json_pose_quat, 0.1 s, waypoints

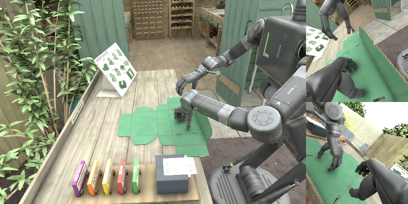R 438 -114 966, 37 19 -91, 81 41 41, 50, tips 15 14 124, 21 79 125, 4 80 125, -12 80 122, -28 82 109. L 453 45 879, 0 5 -100, -15 99 4, 68, tips 15 -6 125, 21 -92 125, 4 -87 125, -12 -88 122, -28 -90 109. Base. Camera 589 888 1519, 3 -86 -51, -100 0 -5
{"right": {"position": [0.438, -0.114, 0.966], "rotation": [0.110, 0.513, 0.832, 0.180], "gripper": 0.050, "thumb": [0.015, 0.014, 0.124], "index": [0.021, 0.079, 0.125], "middle": [0.004, 0.080, 0.125], "ring": [-0.012, 0.080, 0.122], "little": [-0.028, 0.082, 0.109]}, "left": {"position": [0.453, 0.045, 0.879], "rotation": [0.004, -0.076, 0.997, 0.023], "gripper": 0.068, "thumb": [0.015, -0.006, 0.125], "index": [0.021, -0.092, 0.125], "middle": [0.004, -0.087, 0.125], "ring": [-0.012, -0.088, 0.122], "little": [-0.028, -0.090, 0.109]}, "base": [0.000, 0.000, 0.000]}

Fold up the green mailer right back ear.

{"right": {"position": [0.452, -0.127, 0.961], "rotation": [0.094, 0.491, 0.852, 0.157], "thumb": [0.015, 0.015, 0.125], "index": [0.021, 0.078, 0.125], "little": [-0.028, 0.083, 0.109]}, "left": {"position": [0.450, 0.047, 0.879], "rotation": [-0.002, -0.080, 0.996, 0.043], "gripper": 0.070, "index": [0.022, -0.094, 0.125], "middle": [0.003, -0.089, 0.127]}, "base": [0.000, 0.000, 0.001]}
